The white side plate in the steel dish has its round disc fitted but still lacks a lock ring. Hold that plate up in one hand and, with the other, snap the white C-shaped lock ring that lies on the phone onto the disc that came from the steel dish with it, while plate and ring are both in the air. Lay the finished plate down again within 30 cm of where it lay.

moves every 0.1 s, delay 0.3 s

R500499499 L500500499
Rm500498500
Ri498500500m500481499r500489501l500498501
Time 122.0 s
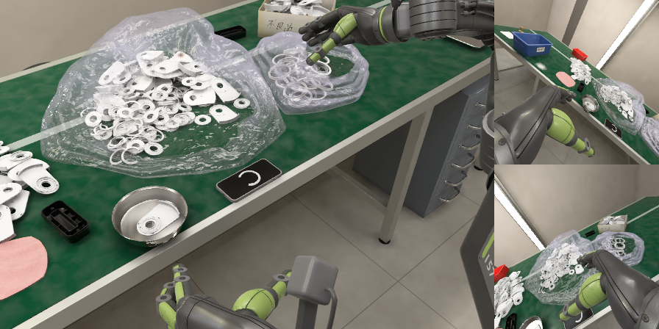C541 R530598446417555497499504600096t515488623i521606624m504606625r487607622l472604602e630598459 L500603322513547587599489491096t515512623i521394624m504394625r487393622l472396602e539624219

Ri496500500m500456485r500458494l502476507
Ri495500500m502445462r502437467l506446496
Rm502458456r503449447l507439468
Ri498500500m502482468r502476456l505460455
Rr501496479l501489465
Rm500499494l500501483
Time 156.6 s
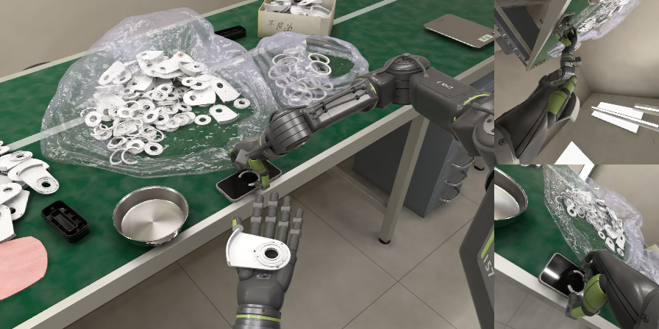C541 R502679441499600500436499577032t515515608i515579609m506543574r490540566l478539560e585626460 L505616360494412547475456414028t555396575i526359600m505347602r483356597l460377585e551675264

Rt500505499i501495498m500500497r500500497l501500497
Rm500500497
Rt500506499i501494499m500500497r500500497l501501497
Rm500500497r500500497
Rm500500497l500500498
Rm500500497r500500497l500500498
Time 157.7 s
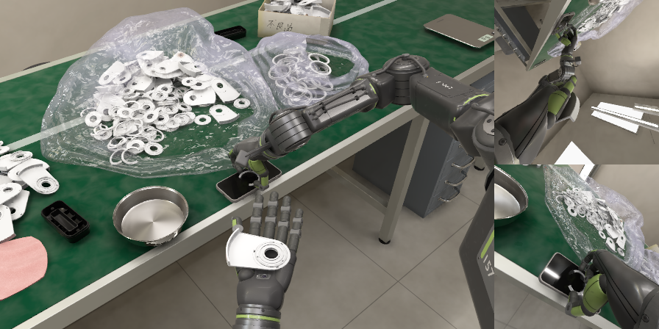C541 R502680441500600500436500577027t516518607i516576608m506544567r490540559l479540554e585626460 L505616360494412547475456414028t555396575i526359600m505347602r483356597l460377585e551675264

R501492499
R501491499m500501499r499501499l500501499
R501490499
R500491500
R500492500r500502499
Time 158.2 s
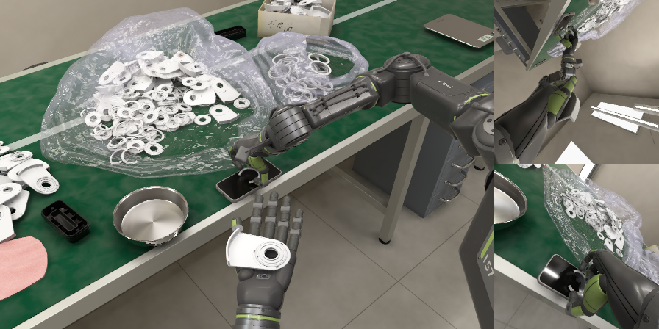C541 R502677441500600500436500577027t516518607i516576608m506544564r490541557l478541552e585625460 L505616360494412547475456414028t555396575i526359600m505347602r483356597l460377585e551675264

R501494499
R501496499
hold
hold
hold
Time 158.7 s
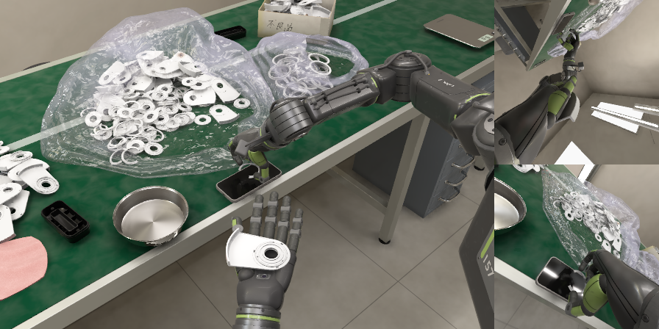C541 R502674441500600500436500577028t516518607i516576608m506545563r490543556l478542551e585624460 L505616360494412547475456414028t555396575i526359600m505347602r483356597l460377585e551675264

R500492499
R501485499
R501479499
R501475498
R500468496500499500500
R501464493501496501500
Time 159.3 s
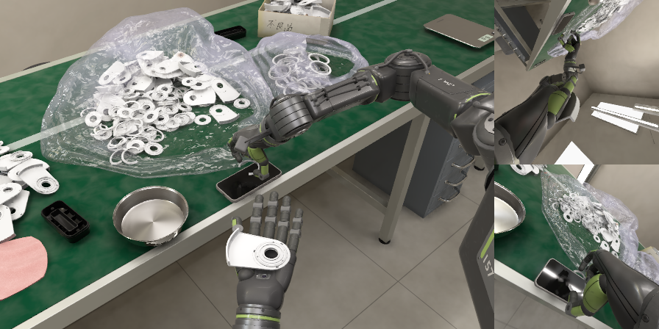C541 R502671441500600500436500577028t516518607i516576608m506545563r490543556l478542551e585624461 L505616360494412547475456414028t555396575i526359600m505347602r483356597l460377585e551675264

R502461485502491502500
R504462478503486504500
R504467474504483505500
R504473474504482505500
R503477474503482504500
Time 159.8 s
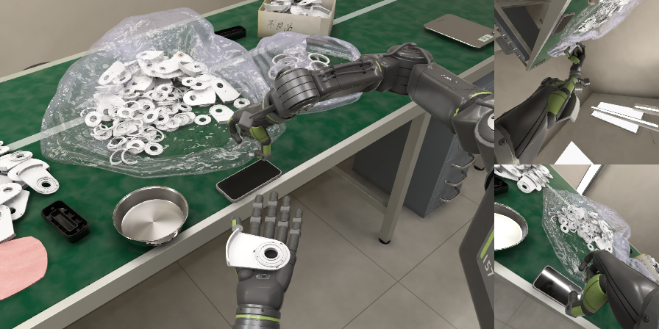C541 R502654438498600501431498573028t516518607i516576608m506545563r490543556l478542551e584620461 L504616360494412547475456414028t555396575i526359600m505347602r483356597l460377585e551675264

R503479475503483504500
R503480475503483505500
R504482475503482505500
R504482475504482504500e503493502
R504483475504483504500
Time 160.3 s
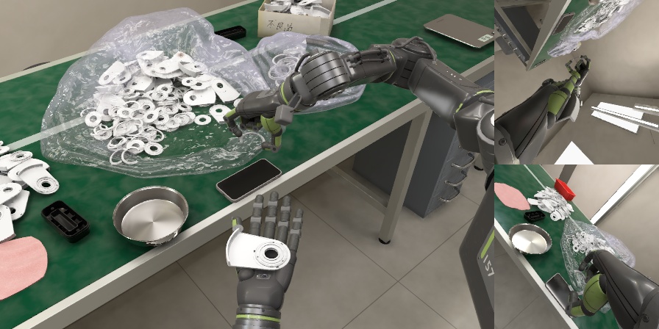C541 R504641426489599506414488549028t516518607i516576608m506545563r490543556l478542551e584617461 L505616360494412547475456414028t555396575i526359600m505347602r483356597l460377585e551675264

R503484475503483504500
R503485474502482504500
R503485474502482503500
R503486474503482502500
R503486474503482502500
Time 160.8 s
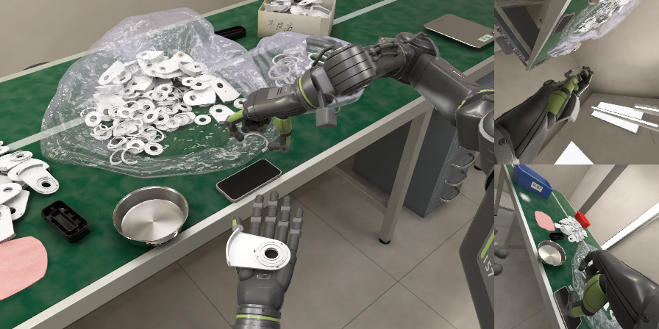C541 R505631412478597507404477515028t516518607i516576608m506545563r490543556l478542551e584615462 L505616360494412547475456414028t555396575i526359600m505347602r483356597l460377585e551675264

R503487474503482502500
R503489474502482501500
R503490473502481500500
R503490474502481500500t501506498
R502491474502482499500
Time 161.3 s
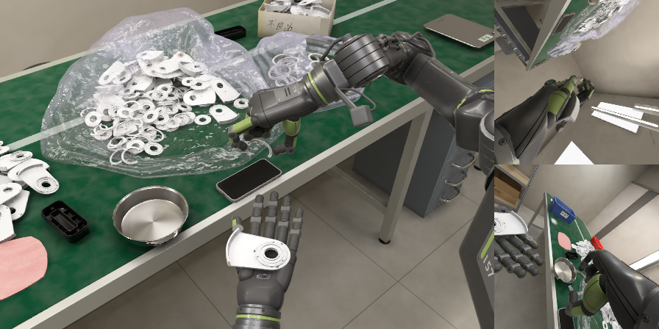C541 R507624398472596504406473482028t516518607i516576608m506545563r490543556l478542551e581614461 L505616360494412547475456414028t555396575i526359600m505347602r483356597l460377585e551675264

R502493474502482499500
R502494474503482498500
R503495474503482497500
R503495474502482497500
R502497475502482497500
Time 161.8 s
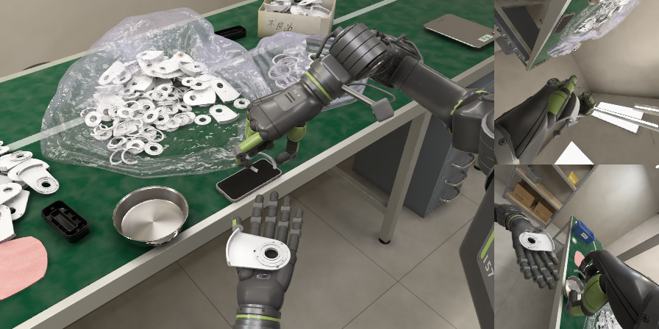C541 R508620384472596498417475450027t517518607i516577608m506545563r490543556l478542551e572614458 L505616360494412547475456414028t555396575i526359600m505347602r483356597l460377585e551675264

R502497475502483497500
R502498475503483496500
R502498474503482496500e476495483
R502499474503482496500
R502499474502483496500
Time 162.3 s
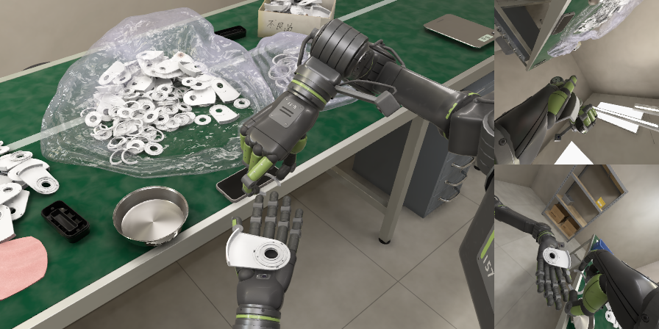C541 R509618372478597494435481426027t517519607i516577608m506545563r490543556l478542551e560615451 L505616360494412547475456414028t555396575i526359600m505347602r483356597l460377585e551675264

R503501474502483495500
R502501475503483495500
R502502479503486496500
R502504484502490496500
R502508490501494496500
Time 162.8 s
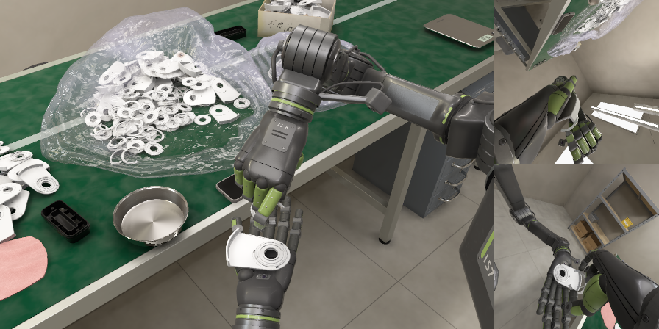C541 R510618357489599494464490407027t517519607i516577608m506545563r490543556l478542551e547613441 L504616360494412547475456414028t555396575i526359600m505347602r483356597l460377585e551675264

R501512495501497497500
R500512497501498497500
R500510499501499498500
R501505499501500499500
R501501500
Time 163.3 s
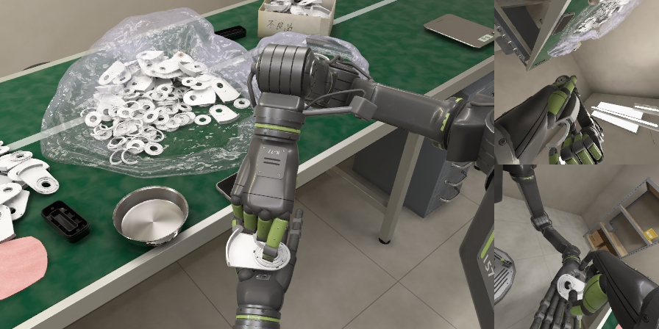C541 R511622350497600496480496402027t517519607i516577608m506545563r490543556l478542551e541615434 L505616360494412547475456414028t555396575i526359600m505347602r483356597l460377585e551675264

hold
hold
R501502500
R502505501499501500500
R502507501t499505499i501493497
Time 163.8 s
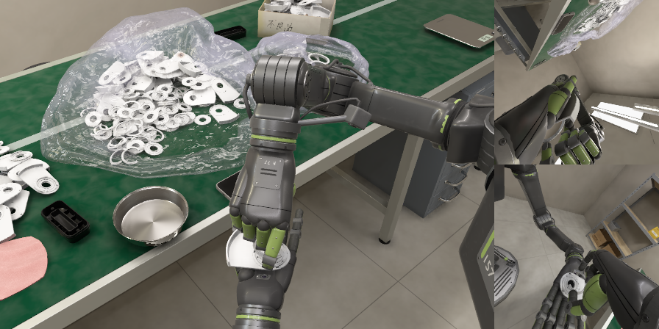C541 R511625350499600497481497402027t517519607i516577608m506545563r490543556l478542551e541616433 L505616360494412547475456414028t555396575i526359600m505347602r483356597l460377585e551675264

R502506501
R502505499
R501504499
hold
hold
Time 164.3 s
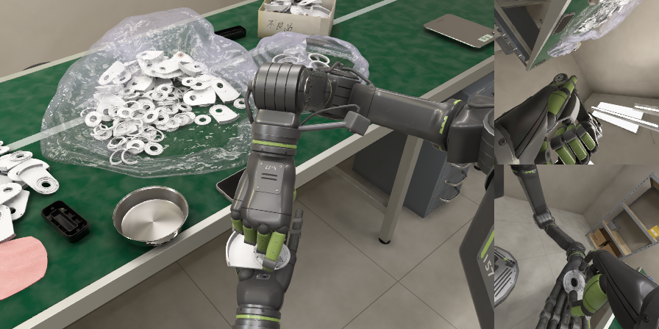C541 R511628351499600496480496402028t516518607i516577607m506545563r490543556l478542551e542618435 L505616360494412547475456414028t555396575i526359600m505347602r483356597l460377585e551675264

hold
R501500499
R501502499
R501502499
R501502499
hold
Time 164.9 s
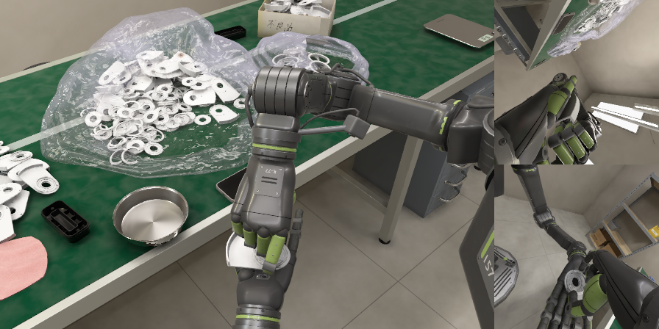C541 R511630351499600496480496402028t516518607i516576607m506545563r490543556l478542551e542619435 L505616360494412547475456414028t555396575i526359600m505347602r483356597l460377585e551675264

R501501499
R501501499
hold
hold
R501500500
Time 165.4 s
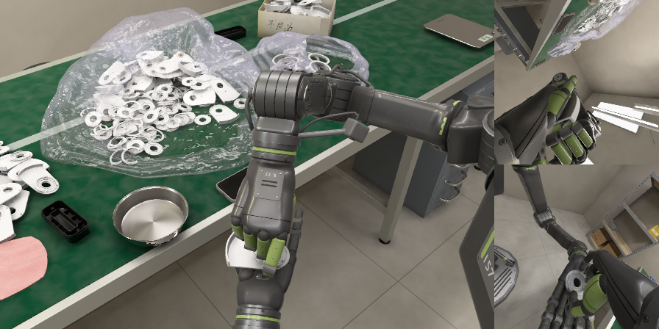C541 R511631351499600496480496402028t516518607i516576607m506545563r490543556l478542551e543620435 L505616360494412547475456414028t555396575i526359600m505347602r483356597l460377585e551675264

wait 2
R501499499t500504499i500495499
Rt500502500i500498500
R501498499t500499500i500501500
R501497499t500497502i500503503
R501496500
R501496500t499497502i499502502m500499502r500499502l500499501
R501496500m500499506r500498504l500499503
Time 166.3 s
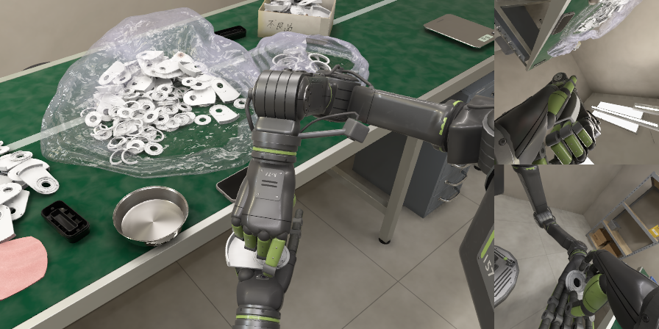C541 R512631351499600496480496402028t516517607i516577607m506545563r490543556l478542551e543620435 L505616360494412546476456414028t555396575i526359600m505347602r483356597l460377585e551675264

R501495499r500496505l500499504
R501494499m500500506r500498506l501498506
R501494499m500500506r500500504
Rr500501503l500500503
Ri500501500r500500502l500500502
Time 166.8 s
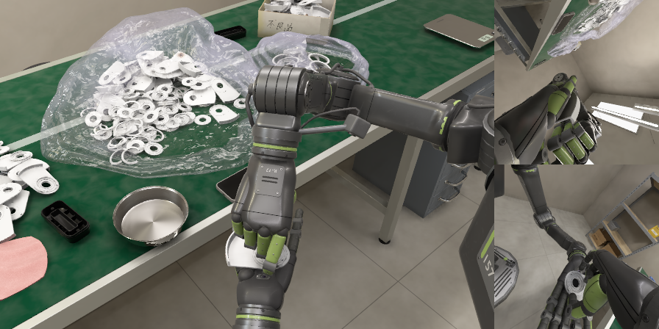C541 R512629351499600496480496402032t515514609i515579610m506543569r490540560l478541554e542619435 L505616360494412547475456414028t555396575i526359600m505347602r483356597l460377585e551675264

Rr500500502
Rt500500499r500500502
Rt501504497i501495498l501499501
R499499500t501505497
R498499500t501505498
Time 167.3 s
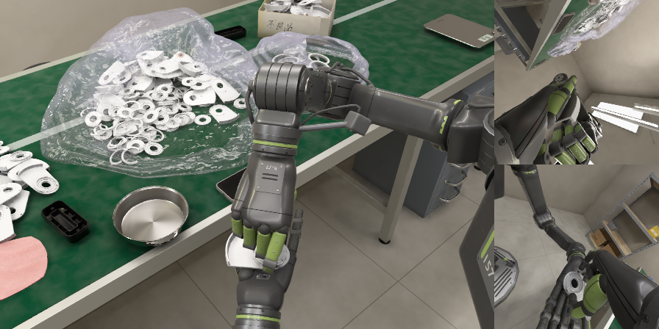C541 R512628351499600496480496402033t515514609i515580610m506543574r490540565l478540559e542618435 L505616360494412547475456414028t555396575i526359600m505347602r483356597l460377585e551675264

R498499499t501505499i501496499
R498499499t500502500l500500499
Rt500502500l500501500
Rt499500500i500498500
Rt500501500i499500500
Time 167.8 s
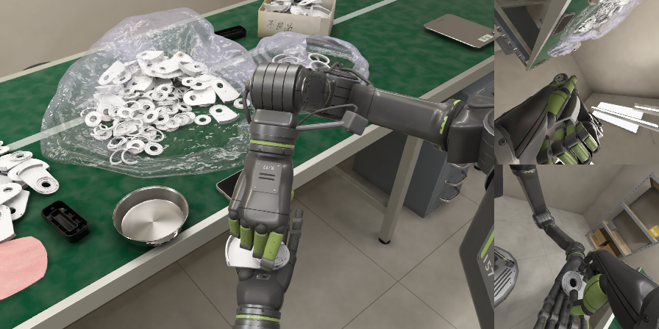C541 R511628351499600496480496402024t516519606i516574608m506543574r490541566l479539560e542618434 L505616360494412547475456414028t555396575i526359600m505347602r483356597l460377585e551675264

Ri500498500
Ri500501500l500499500
hold
R501501500i500501500
R501504499
R501504499
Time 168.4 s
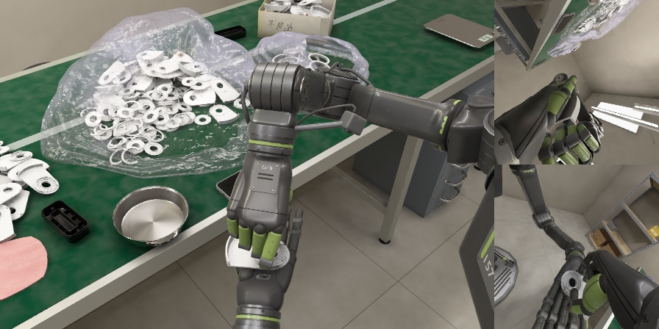C541 R510628351499600496480496402020t516522606i517571607m506543574r490541566l479539560e542618434 L505616360494412547475456414028t555396575i526359600m505347602r483356597l460377585e551675264

R501503499
R501503499
R501503499
R501503500
R501504500
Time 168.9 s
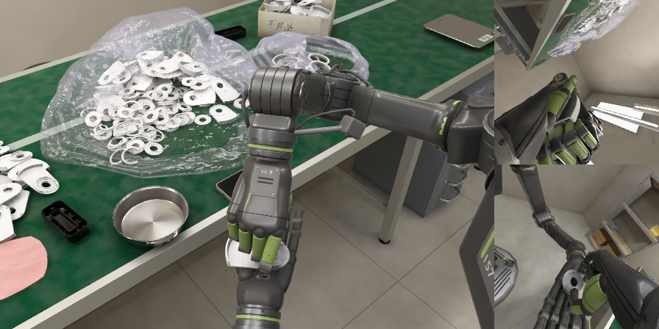C541 R510630351499600496480496402021t516522606i517572607m506543574r490541566l478539560e542619434 L505616360494412547475456414028t555396575i526359600m505347602r483356597l460377585e551675264

R501505499i500500501
R501506499t501500500
R501506499
R501506500
Ri499501502
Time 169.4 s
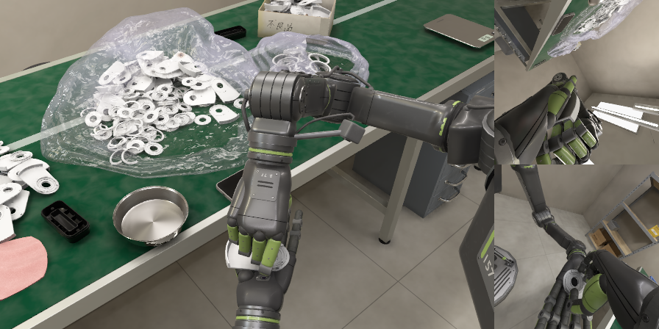C541 R510632351499600496480496402020t516522606i517572607m506543574r490541566l478539560e542620435 L504616360494412546476456413028t555396575i526359600m505347602r483356597l460377585e551675264

Rt500499501
Ri499501503
Rt500499502
Ri499502503
R501508499
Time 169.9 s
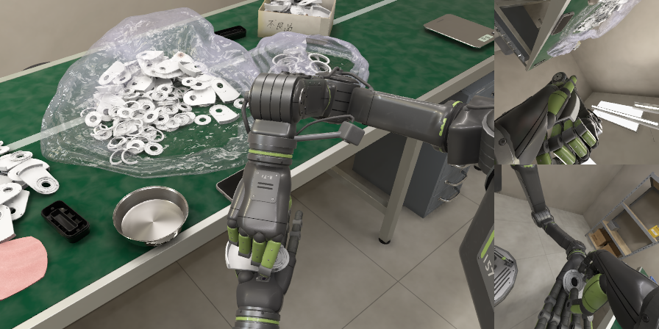C541 R510632351499600496480496402020t517522606i517571606m506543574r490541566l478539560e543621435 L505616360495411545476457413028t555396574i526359600m505347602r483356597l460377585e552676265

R501510499
R502512500i499503503
R502513500 Lt500500499
R501514500
R501515500t500498502i499503503
Ri499504503 Lt502500500
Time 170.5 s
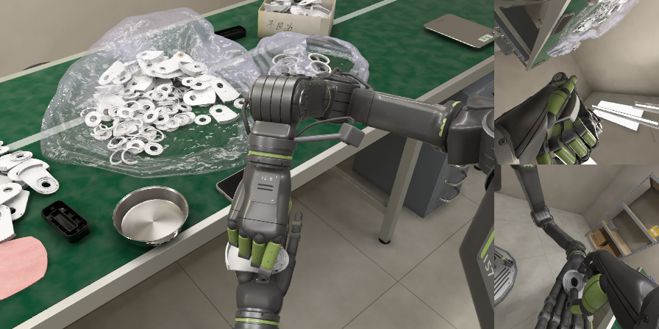C541 R510633350498600495480495402020t517522606i517571607m506543574r490541566l478539560e543621435 L505617359495411545476457413028t555396574i526359600m505347602r483356597l460377585e552676265

R502513500 Lt503501501
Lt502501501
Lt499500501
R502512500i499505504 Lt498500501
R502508500t501498503 Lt498500501
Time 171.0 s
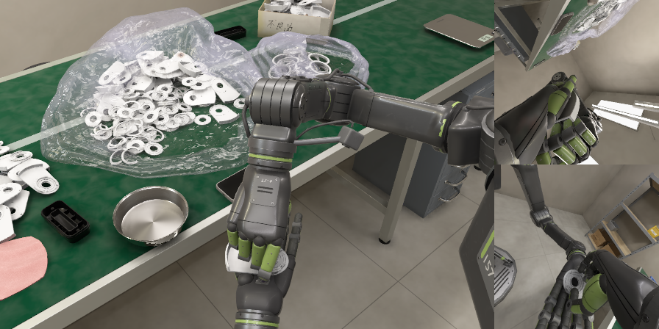C541 R510634350498600495480495402020t516522606i517571607m506543574r490541566l478539560e543622435 L505618359496410544476458413028t556396573i526359600m505347602r483356597l460377585e553676266

R502504500
R501501500 Lt498500501
R501499500t501497503i499505505
R501496500i498505504 Lt499499500
R502495500 Lt499499500
